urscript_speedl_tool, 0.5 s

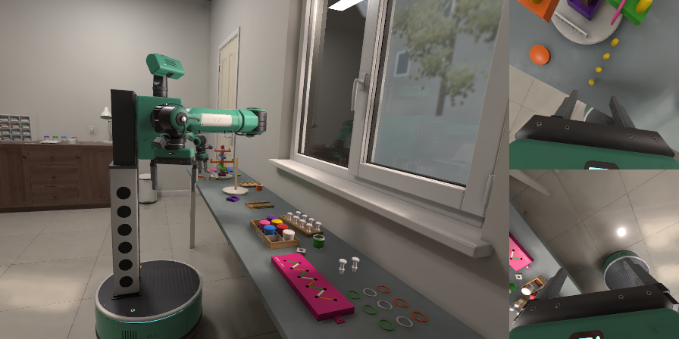R -236 231 853, 1 100 0, -100 1 -1, 110. L -347 402 1999, 12 99 9, 64 -1 -77, 62. Base. Camera 494, 1 19 98, 100 -6 0

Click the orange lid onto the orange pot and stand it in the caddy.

speedl(in_tool([-0.001, 0.000, 0.000, 0.00, 0.00, 0.00]), a=5) # right
rq_move(0) # right
speedl(in_tool([0.086, -0.228, 0.018, -0.02, 0.07, 0.22]), a=5) # left
rq_move(111) # left
set_base([0.000, 0.000, 0.000])
